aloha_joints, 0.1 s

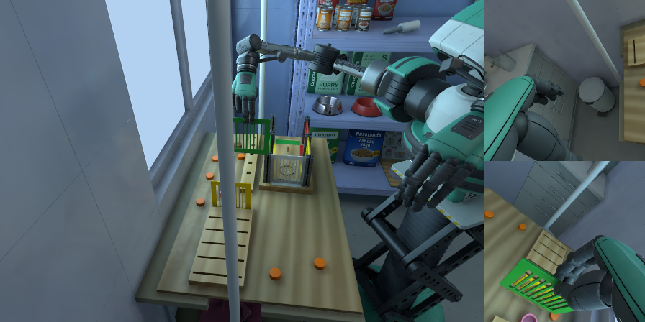R joints 105 65 -83 84 122 -77 -47, 523 -285 330, 3 6 -100, 39 92 7, 0, tips 15 42 124, 24 54 125, 7 54 125, -10 43 56, -22 42 51. L joints 114 65 -61 134 91 -110 75, 349 199 418, 0 0 -100, -98 -18 0, 96, tips 15 12 123, 21 -106 124, 4 -106 125, -13 -107 122, -28 -104 102. Torso joints 276. Base. Camera 757 485 754, -21 -78 -59, -96 27 -1
[1.995, 1.140, -1.072, 2.332, 1.584, -1.918, 1.303, 1.00, 0.015, 0.012, 0.123, 0.021, -0.106, 0.124, 0.004, -0.106, 0.125, -0.013, -0.107, 0.122, -0.028, -0.104, 0.102, 1.835, 1.141, -1.453, 1.463, 2.134, -1.350, -0.822, 0.00, 0.015, 0.042, 0.124, 0.024, 0.054, 0.125, 0.007, 0.054, 0.125, -0.010, 0.043, 0.056, -0.022, 0.042, 0.051, 0.276, 0.000, 0.000, 0.000]

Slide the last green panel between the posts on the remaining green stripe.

[1.996, 1.140, -1.072, 2.333, 1.583, -1.918, 1.303, 1.00, 0.015, 0.012, 0.123, 0.021, -0.106, 0.124, 0.004, -0.106, 0.125, -0.013, -0.107, 0.122, -0.028, -0.104, 0.102, 1.833, 1.293, -1.417, 1.545, 2.162, -1.425, -0.859, 0.00, 0.025, 0.095, 0.081, 0.016, 0.024, 0.107, 0.003, 0.026, 0.105, -0.010, 0.044, 0.055, -0.022, 0.042, 0.051, 0.276, 0.000, 0.000, 0.000]
